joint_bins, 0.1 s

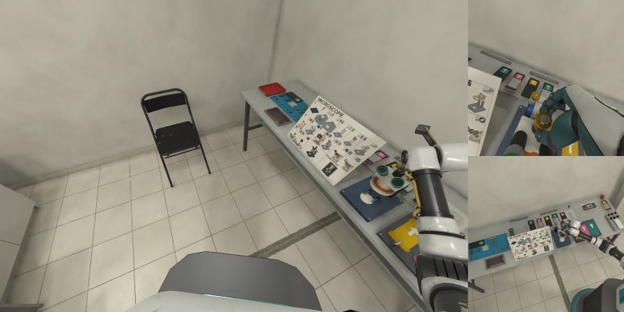R joints 24 44 77 17 -71 64, 521 -606 263, 28 11 -95, 40 -91 1, 27, tips 15 24 125, 24 66 125, 6 66 125, -10 43 56, -22 42 51. Torso joints 444. Base. Camera 69 2 783, 65 7 -76, 10 -99 0

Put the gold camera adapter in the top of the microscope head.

128 128 128 128 129 128 33 128 128 128 128 128 128 128 128 128 128 128 128 128 128 128 128 128 128 128
